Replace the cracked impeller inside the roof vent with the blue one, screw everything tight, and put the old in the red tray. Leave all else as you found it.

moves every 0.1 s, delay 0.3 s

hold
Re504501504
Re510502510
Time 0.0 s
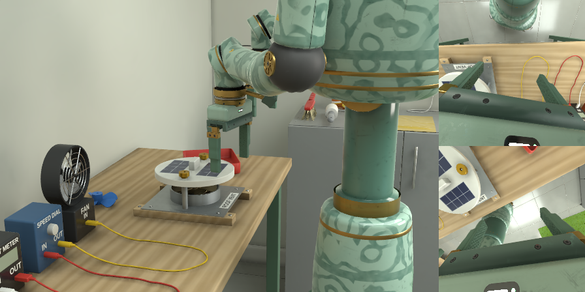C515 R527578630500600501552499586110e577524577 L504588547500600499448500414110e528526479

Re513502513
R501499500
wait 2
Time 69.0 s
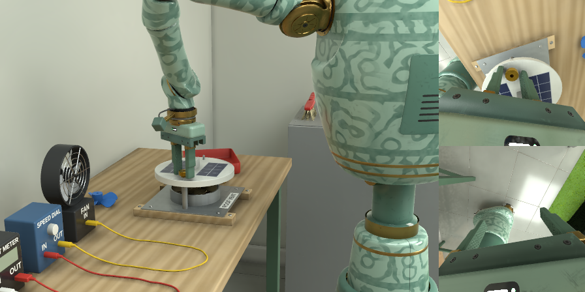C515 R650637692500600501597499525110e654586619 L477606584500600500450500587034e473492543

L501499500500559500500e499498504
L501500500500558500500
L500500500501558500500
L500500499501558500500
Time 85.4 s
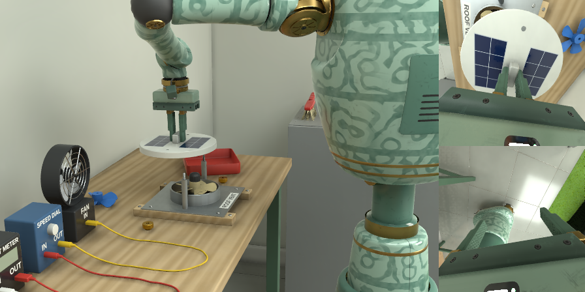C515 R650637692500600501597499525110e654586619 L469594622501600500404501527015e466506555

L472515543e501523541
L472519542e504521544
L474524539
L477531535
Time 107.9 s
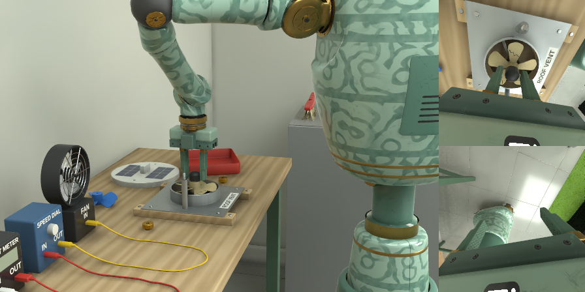C515 R650637692500600501597499525110e654587619 L482614603500600500592500461036e466506557

L500499500500475500464
L500499500500451500500
L500499500500443500500e500501497
L499500500500441500500
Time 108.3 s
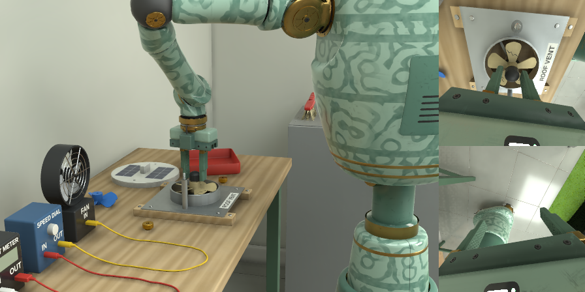C515 R650637692500600501597499525110e654587619 L482615603500600500596500472034e466506557

L500500500500441500500
L500500500500442500500
L500500500500442500500
L500500500499441500500
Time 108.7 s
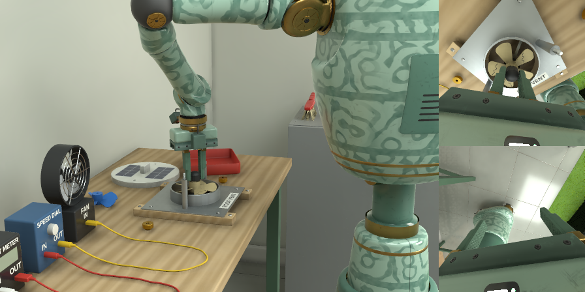C515 R650637692500600501597499525110e654586619 L482614603500600500583500556025e466507556

L500500500499441500500
L500500500500442500500
L500500500499442500500
L500500500499441500500
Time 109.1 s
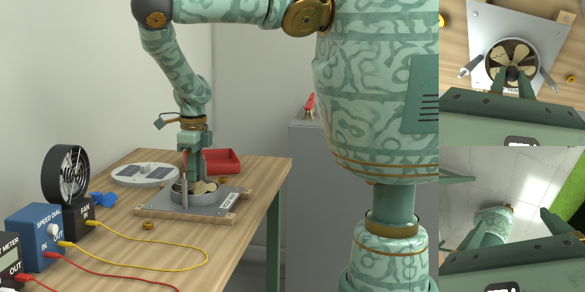C515 R650637692500600501597499525110e654586619 L482614603500600500508500600025e466506556

L500500500500441500500
L500500500500442500500e500501497
L500500500500442499500
L500500500500442499500
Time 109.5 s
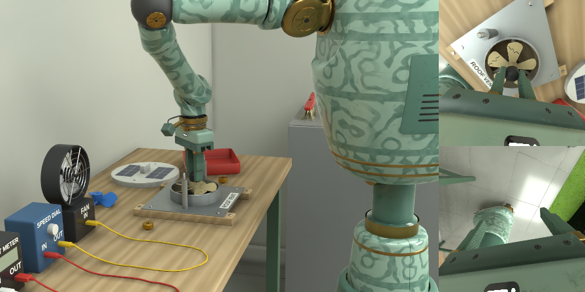C515 R650637692500600501597499525110e654586619 L482614603499600500428499569025e466506556

L500500500500441499500
L500500500500441499500
L500500500500442499500
L500500500500442499500
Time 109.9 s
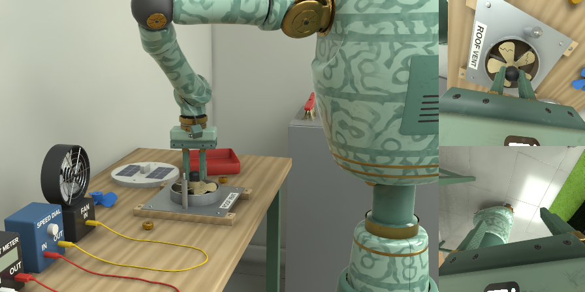C515 R651637692500600501597499525110e654586619 L482614603499600500400499499025e466507556

L499500500500441499500
L499500500500441500500
L499500500500442500500
L499500500500442500500e500501497
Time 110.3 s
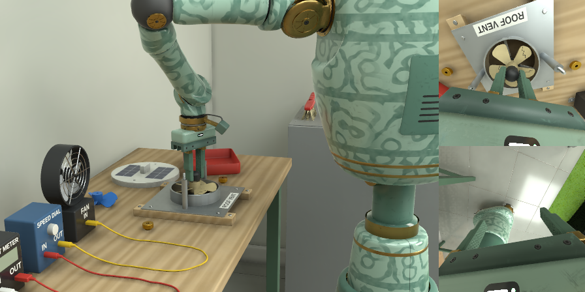C515 R651637692500600501597499525110e654586619 L482614603500600500447500415025e466507556

L499500500500442500500
L499500500500446500500
L499500500500466500500
L499500500500488500500
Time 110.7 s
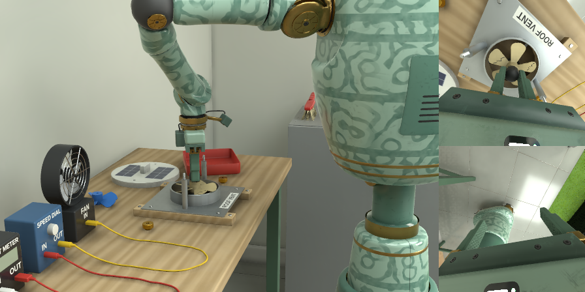C515 R650637692500600501597500525110e654586619 L482614603500600500522500402025e466507556

hold
hold
L499500500500525500511
L499500500500550500500
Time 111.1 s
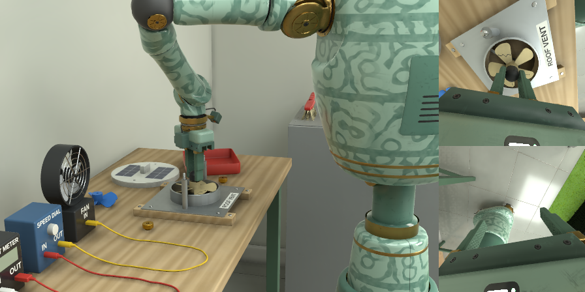C515 R650637692500600501597499525110e654587619 L482614603500600500559500419025e466507555

L500500500500558500500
L501499500500558500500
L501499500500559500500
L501500499500559500500
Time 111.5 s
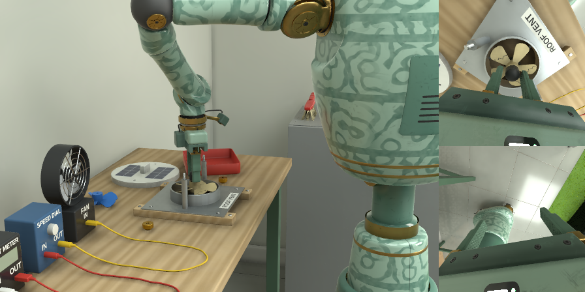C515 R650637692500600501597499525110e654587619 L482614603500600500505500400036e466507556

L500500499500558500500
L500500500500558500500e500502498
L500499500500559500500
L500499500500559500500
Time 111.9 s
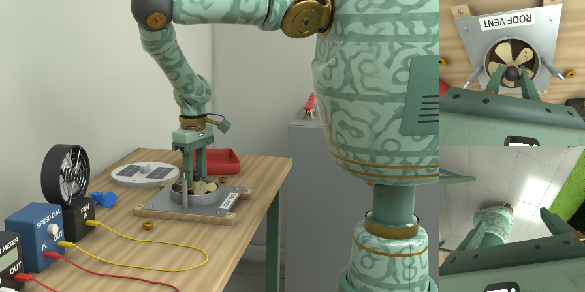C515 R650637692500600501597499525110e654587619 L482614603500600500425500433036e466506556

L500500500500558500500
L500500500500558500500
L500500500500558500500
L500500500500559500500
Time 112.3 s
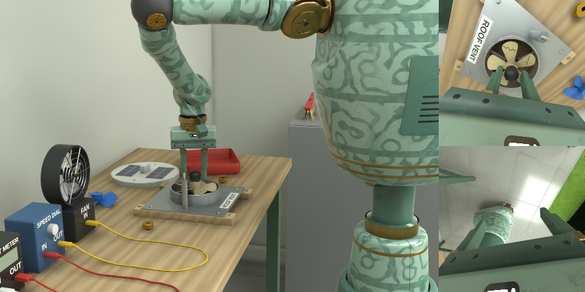C515 R650637692500600501597499525110e654587619 L482614603500600500401500516036e466507556

L501500500501559500500
L501499499501558500500
L500499499500558500500
L500500500500558500500
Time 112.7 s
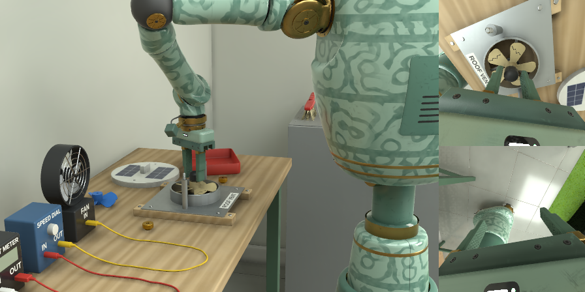C515 R650637692500600501597499525110e654587619 L482614603500600500442500581036e466507556

L500500500500559500500
L500499500501558500500
L500500500501558500500e500500497
L500500500501554500500
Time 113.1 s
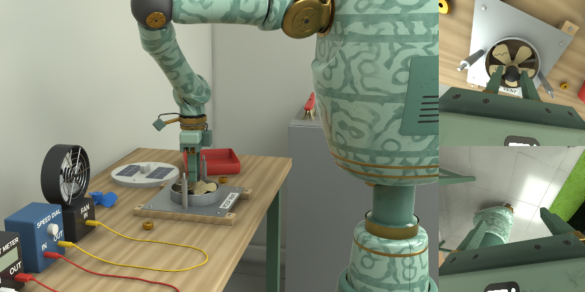C515 R650637692500600501597499525110e654587619 L482614603500600500537500593036e466506557

L500499500500534500500
L500499500500512500500
L500500500
hold
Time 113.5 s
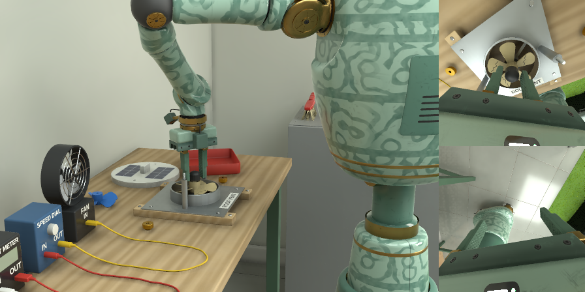C515 R650637692500600501597499525110e654587619 L482614603500600500588500547036e466506556

L500500500500495500464
L500499500500475500500
L500499500499453500500
L500499500499443500500
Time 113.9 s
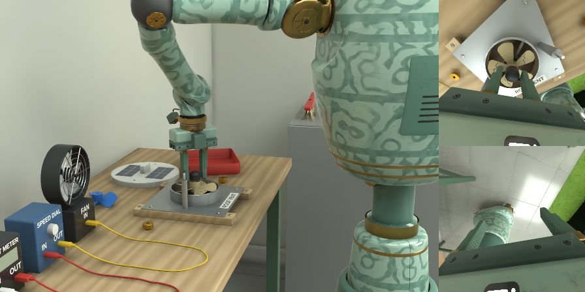C515 R650637692500600501597499525110e654587619 L482614603500600500589500546026e466506556

L500499500500442500500
L500499500500442501500
L500498500499442500500
L500498500499442500500
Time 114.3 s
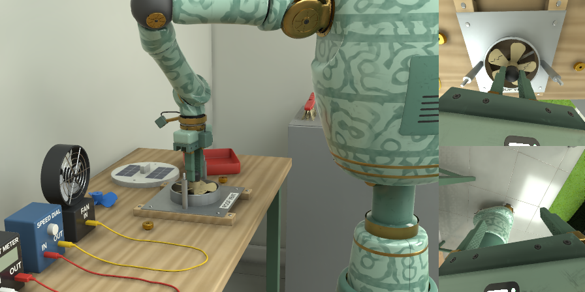C515 R650637692500600501597499525110e654587619 L482614603500600500541500591025e466506556

L500498500499441500500
L500498500499441500500
L500498500499441500500e500501497
L500498500499442500500
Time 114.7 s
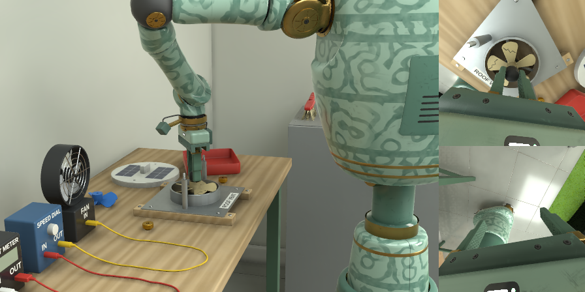C515 R650637692500600501597499525110e654587619 L482614603500600501445500584025e466506556

L500498500499442500500
L500497500499441499500
L500497500499441499500
L500498500499442499500
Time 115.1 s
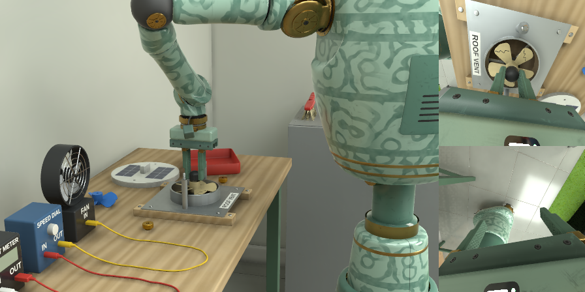C515 R650637692500600501597499525110e654586619 L482614603499600501402499521025e466507556

L500499500500442500500
L500499500500442500500
L500499500500442500500
L500500500500441500500
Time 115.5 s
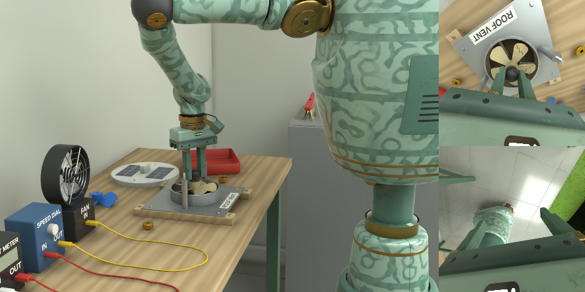C515 R650637692500600501597499525110e654586619 L482614603500600500422500437025e466506556

L500500500500441500500e501504498
L500499500500442500500
L500499500500446500500
L500499500500466500500
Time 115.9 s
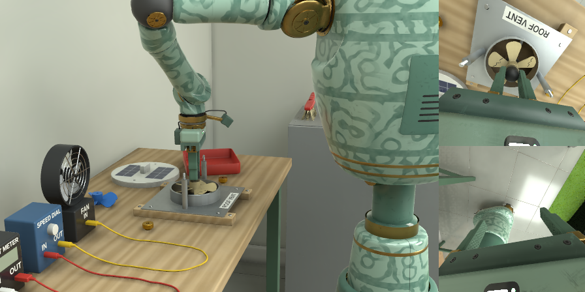C515 R650637692500600501597499525110e654586619 L482614603500600500500500400025e466506556

hold
hold
L500500500500500500500
L500499500
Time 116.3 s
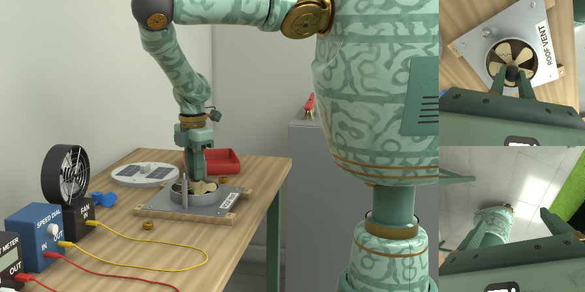C515 R650637692500600501597499525110e654587619 L482613603500600500559500419025e466507555

L500497500
L500495500500502500500
L500491500500510500500
L500486501500521500500
L500476506500536500500
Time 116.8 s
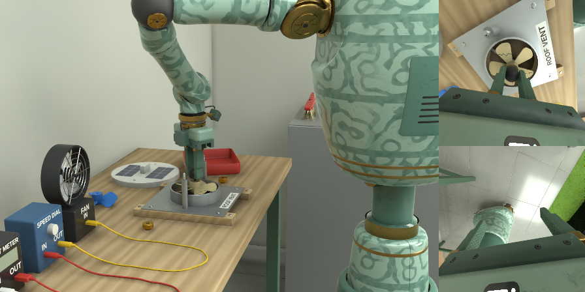C515 R650637692500600501597499525110e654587619 L482613603500600500559500419025e466506555

L501469514500549500500
L502474526500554500500
L502483536500555500500
L501493542500556500500
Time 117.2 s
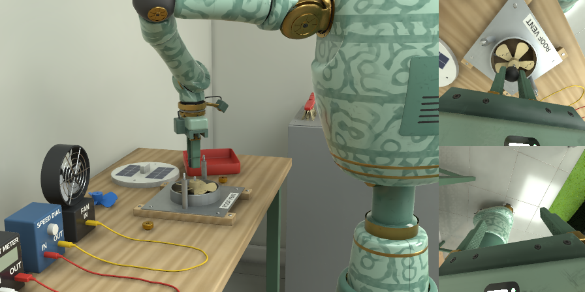C515 R650637692500600501597499525110e654587619 L482604605500600500521500402025e467502553

L501502544500556500500
L502507544501555500500
L502511543501555500500e498531535
L502517539501556501500
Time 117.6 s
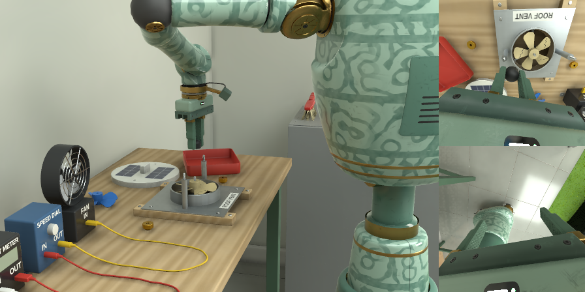C515 R650637692500600501597499525110e654587619 L483599623500600499432500427025e465512561

L502523533501556501500
L501533523501556500500
L500540514501553500500
L500542507501542501500
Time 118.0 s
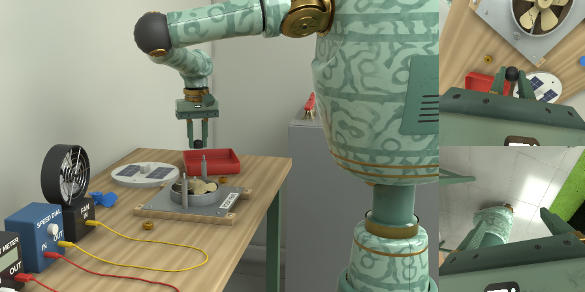C515 R650638692500600501597499525110e654586619 L483606640500600499400500502025e465525576

L500541503501530501500
L500533500501516500500
L500524499
L500516498
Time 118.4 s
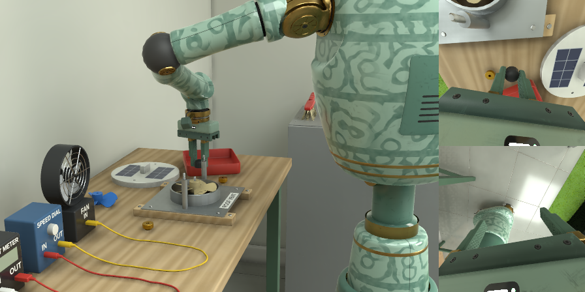C515 R650637692500600501597499525110e654586619 L484624645500600499422500562025e468536583

L500510499
L500505499
hold
hold
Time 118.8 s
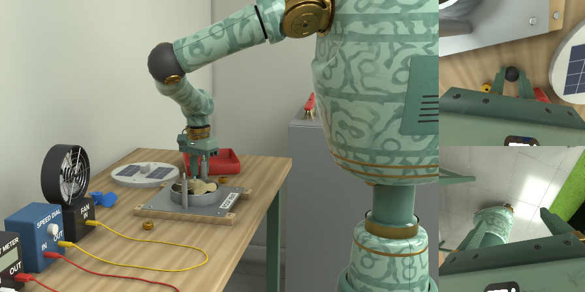C515 R650637692500600501597499525110e654586619 L483631645500600500425500566025e470539584

hold
L500501500500500500517
hold
hold
hold
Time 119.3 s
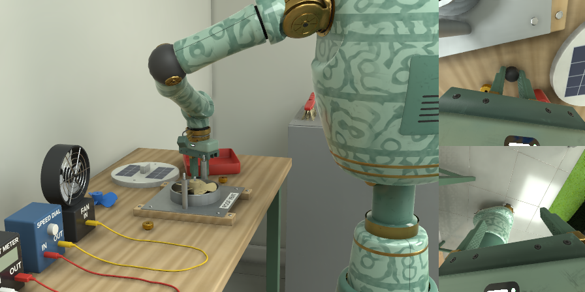C515 R650637692500600501597499525110e654586619 L483632645500600500425500566028e470540585

L501498500
L500488500
L500476499
L500466498500502500500
L500460497500504500500
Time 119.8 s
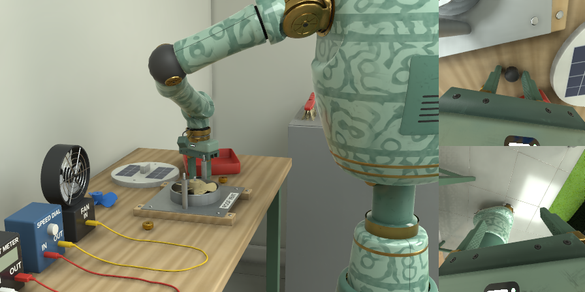C515 R650637692500600501597499525110e654586619 L484632645500600500425500566042e470540585

L500456491499507500500
L499455484499510500500
L499461473500511500500
L499471462500511500500
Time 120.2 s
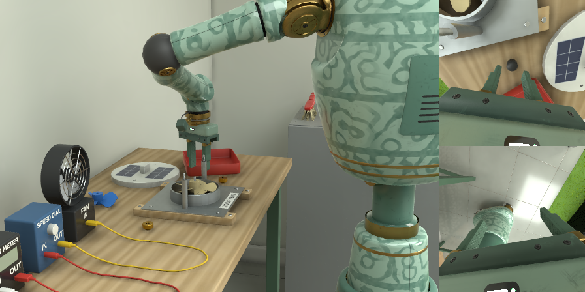C515 R650637692500600501597499525110e654586619 L484616644500600500427500569042e466530579

L498484454499511499500
L498496451499511499500
L498505450500511500500
L498511452500511500500
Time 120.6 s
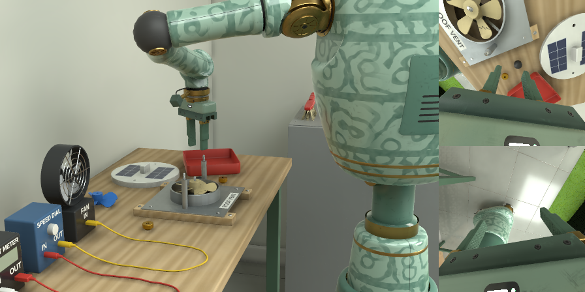C515 R650637692500600501597499525110e654586619 L483602633499600501438499578042e464519569

L499519458499511499500
L499525467499511500500
L499528482500510500500
L500527493500509500500
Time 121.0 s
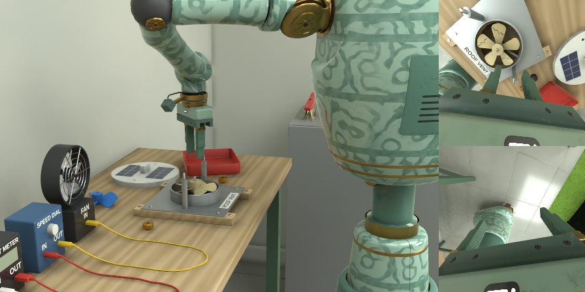C515 R650637692500600501597499525110e654586619 L482603612500600501452499588042e466505556

L501521498
L501514500
L500507500500500500500
hold
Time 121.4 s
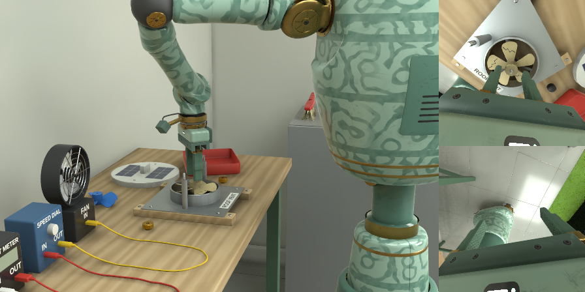C515 R650637692500600501597499525110e654586619 L482616603500600500467500594042e466508557

hold
hold
L500500500500500500460
L500500500500500500460
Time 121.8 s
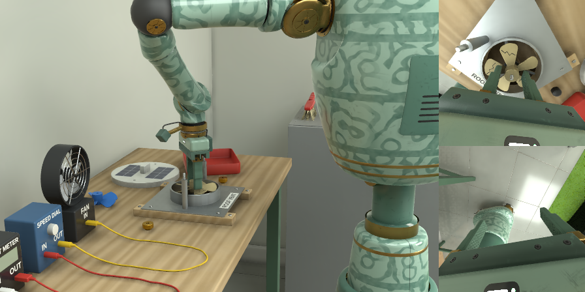C515 R650637692500600501597499525110e654586619 L482619603500600500467500595042e465510558

L500500500500500500473
hold
L500498500
L500491500
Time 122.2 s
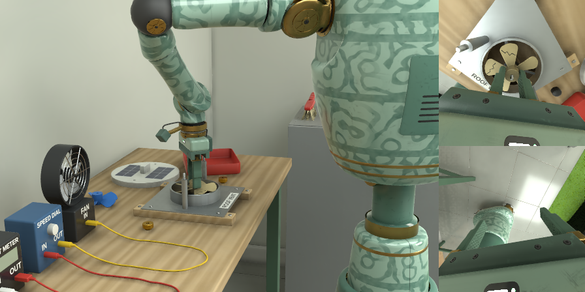C515 R650637692500600501597499525110e654586619 L482619603500600500467500595026e465510558

L500484500
L500481500
L500480500e503488490
L500479500e504489489
L501476502
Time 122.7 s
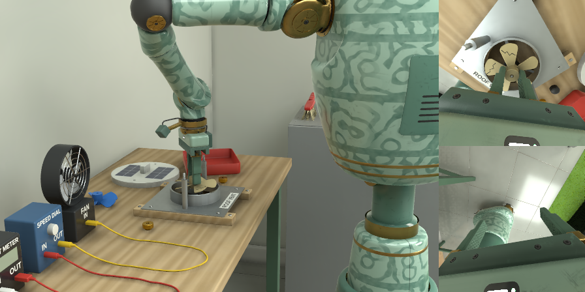C515 R650637692500600501597499525110e654586619 L482614603500600500467500595026e466506556

L501468506
L501463513
L503469525
L505481536
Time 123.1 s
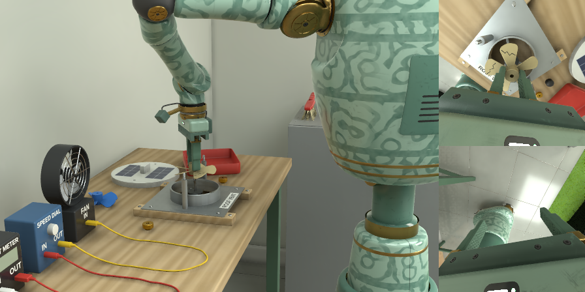C515 R650637692500600501597499525110e654586619 L482606603500600500467500595026e467502552

L506495545
L506505550
L506509552
L507510551
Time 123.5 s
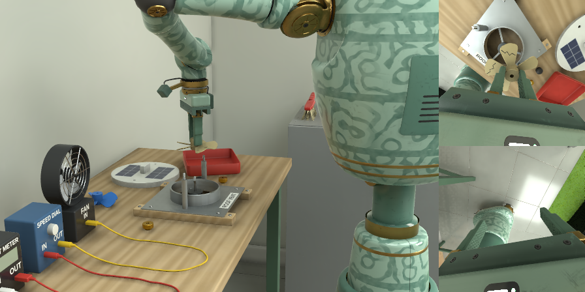C515 R651637692500600501597499525110e654586619 L483593613500600500467500595026e467501553

L507511551
L507512552
L507513552
L506514551e513524546
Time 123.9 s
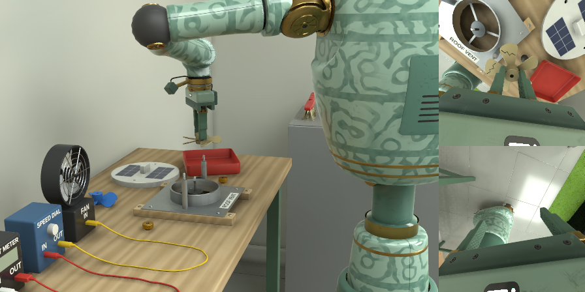C515 R650637692501600501597499525110e654586619 L486596635501600499467501595026e464520570

L506515550
L506516549
L506520544
L504522538
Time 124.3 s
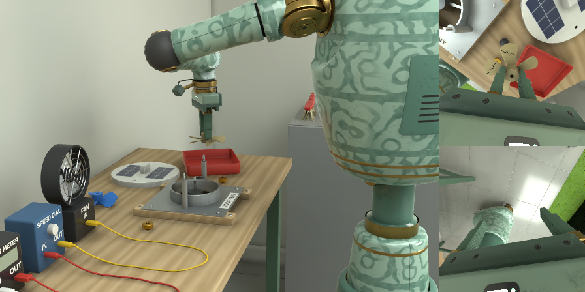C515 R650637692501600501597499525110e654586619 L489602658501600499467501594026e469534590

L502520525
L501517513
L500510505
hold
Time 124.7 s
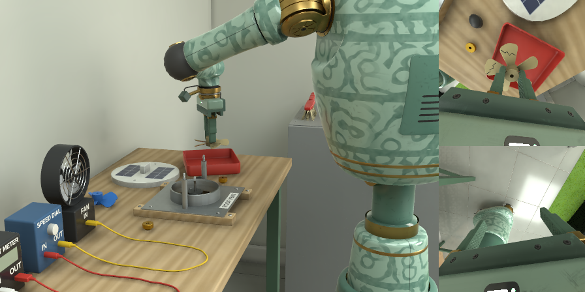C515 R650637692501600501597499525110e654586619 L491610678501600499467501594026e478542608

hold
hold
L500510499
L500519499
